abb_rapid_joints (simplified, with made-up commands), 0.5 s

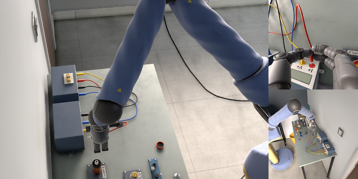R joints -39 137 22 117 -68 15 70, 634 -505 47, -9 -28 -96, 26 92 -29, 0, tips 0 -14 158, 15 5 159, -15 11 160. Torso joints 566. Base. Camera 882 181 1248, -31 -55 -77, -90 42 6
MoveAbsJ [-38.7,137.3,22.1,116.7,-67.6,14.9,69.7], v10, fine, tool0;
g_MoveTo 0.0;
Set_thumb [0.0,-14.0,158.2];
Set_index [15.2,4.7,159.2];
Set_middle [-15.2,10.9,160.4];
Set_torso [565.8];
Set_base [0.0,0.0,0.0];

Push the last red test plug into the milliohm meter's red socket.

MoveAbsJ [-40.2,136.4,24.0,115.8,-69.0,13.7,68.7], v20, fine, tool0;
Set_thumb [0.0,-7.1,154.2];
Set_index [15.2,0.8,156.8];
Set_middle [-15.2,3.2,156.6];
Set_torso [565.0];
Set_base [0.1,0.0,0.0];
